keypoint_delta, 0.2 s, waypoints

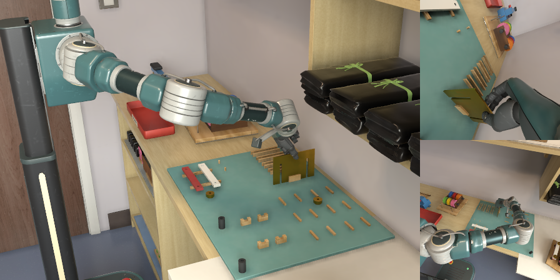R 219 735 1438, 48 87 15, -34 2 94, 5, tips 15 36 124, 24 56 126, 6 56 126, -10 41 66, -21 39 60. Base. Camera 833, -2 43 90, 100 4 0

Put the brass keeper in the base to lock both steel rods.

R500500500498500505502500495t500504500i500494500m500494500r500500500l500500500 B500500500
